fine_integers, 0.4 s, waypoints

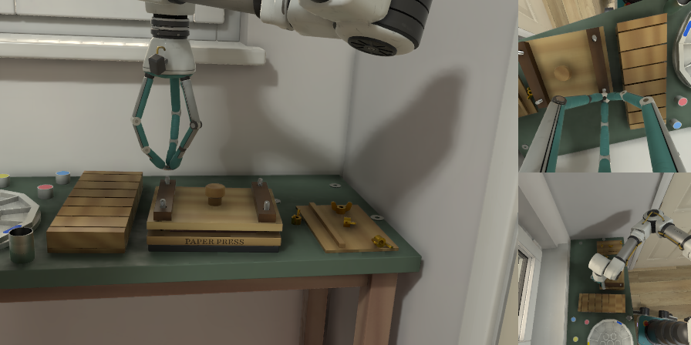R 472 -211 99, 0 1 -100, 54 84 1, 10, tips 0 -11 199, 10 6 200, -10 6 200. Base. Camera -451 -380 380, 95 2 -30, 4 -100 5
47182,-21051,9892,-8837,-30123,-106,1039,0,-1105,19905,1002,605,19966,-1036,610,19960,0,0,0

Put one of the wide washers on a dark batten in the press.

46214,-20987,8490,-8826,-30122,-109,0,0,-516,19724,197,116,19642,-246,112,19636,-5,15,-1
